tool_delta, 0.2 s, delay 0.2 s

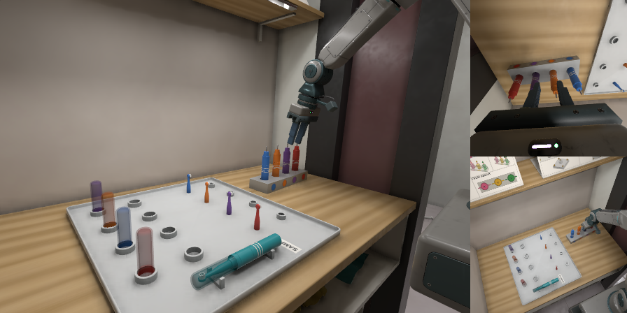R 206 112 832, -19 96 19, -74 -1 -67, 33. Base. Camera 284, 1 21 98, 100 -3 0

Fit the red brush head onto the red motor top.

R552586509495496483500 B500500500
